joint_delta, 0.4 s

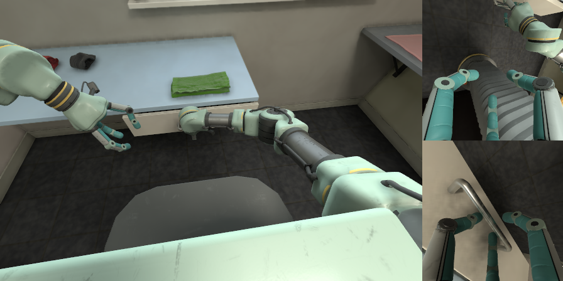R joints 62 7 -92 72 54 -80 -19, 616 6 713, 53 0 -85, -42 87 -26, 42, tips 0 -29 147, 25 14 147, -24 14 147. L joints 80 59 -72 122 -106 94 -21, 406 191 975, -1 -42 -91, 57 -74 34, 58, tips 0 37 147, 32 -18 147, -32 -19 146. Torso joints 342. Base. Head -8 56. Camera 97 -8 1365, 55 -8 -83, -14 -99 0

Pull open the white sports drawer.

R497497499487493514492491t500506500i495498500m504498500 L500500500500500500500501t500500500i500500500m500500500 B500500500 E499500
